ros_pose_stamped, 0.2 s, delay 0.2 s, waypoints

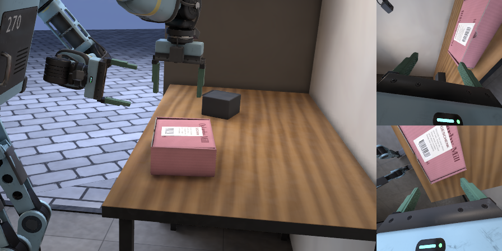R 538 -165 218, -1 0 -100, 98 -18 -1, 100. L 399 -5 185, 99 0 -16, -16 0 -99, 99. Base. Camera 548 -1223 480, 2 95 -32, 100 0 5
right_pose: {position: {x: 0.5385, y: -0.1651, z: 0.2180}, orientation: {x: -0.768, y: -0.641, z: 0.003, w: 0.005}}
right_gripper: {position: 0.0997}
left_pose: {position: {x: 0.3993, y: -0.0051, z: 0.1855}, orientation: {x: -0.540, y: 0.539, z: -0.457, w: 0.458}}
left_gripper: {position: 0.0994}
base: {forward: 0.0000, left: 0.0000, turn_left: 0.000}

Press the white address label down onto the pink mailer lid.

finished: true
